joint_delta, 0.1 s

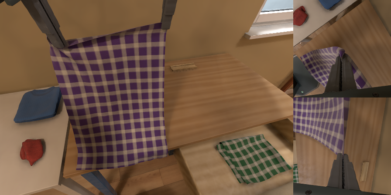R joints 135 29 -99 100 -62 89 -24, 554 -104 1246, 25 4 -97, 96 7 25, 2. L joints 140 39 -103 112 -62 91 141, 506 185 1227, 25 4 -97, 92 -33 22, 2. Torso joints 652. Base. Head -6 46. Camera 135 -8 1379, 69 -7 -72, -10 -100 0

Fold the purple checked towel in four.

R478485489462477492474498 L476495487469469490477498 B500500500
